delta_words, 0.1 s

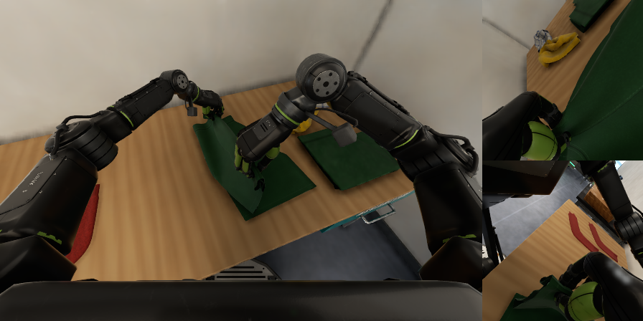R 35 358 227, 0 100 1, -92 0 -39, 0, tips 16 44 122, 20 59 125, 4 59 125, -13 54 122, -28 56 110. L -111 500 568, -8 98 18, -91 0 -40, 0, tips 16 -44 122, 20 -60 125, 4 -58 125, -12 -55 122, -28 -56 109. Base. Head 0 54. Camera 1388, 0 81 58, 100 0 0

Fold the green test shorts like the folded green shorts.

R left 16 down 1 near 8 tipaway 0t502522489i500484494m501492496r500499499l500501500 L left 6 near 1 tipaway 1t502479490i500516494m500508496r500500500l500500500 B500500500
